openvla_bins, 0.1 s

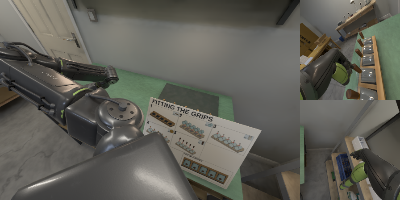R 521 117 39, 0 69 72, 91 -29 28, 96, tips 15 -12 123, 21 106 124, 4 106 125, -13 107 122, -28 104 102. L -335 -12 649, -23 64 74, 97 11 21, 0, tips 21 -44 80, 17 -47 124, 6 -43 74, -10 -40 67, -22 -38 60. Base. Head 66 46. Camera 614, 0 -69 -72

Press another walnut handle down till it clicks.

128 129 128 128 128 128 255 128 128 128 128 128 128 128 128 128 128 128 128 128 128 128 129 130 129 128 128 128 0 128 128 128 128 128 128 128 128 128 128 128 128 128 128 128 128 128 128 128 128
